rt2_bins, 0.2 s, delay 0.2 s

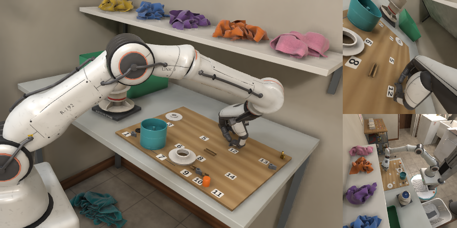R 765 -70 19, 23 0 -97, 14 99 3, 0, tips 24 51 155, 26 79 157, 9 61 93, -14 58 83, -30 57 75. Base. Camera 19 -666 572, 54 71 -44, 82 -57 8

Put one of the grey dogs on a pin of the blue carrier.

0 127 132 138 128 128 128 255 128 128 128 128 128 128 128 129 127 128 129 127 128 128 128 128 128 128
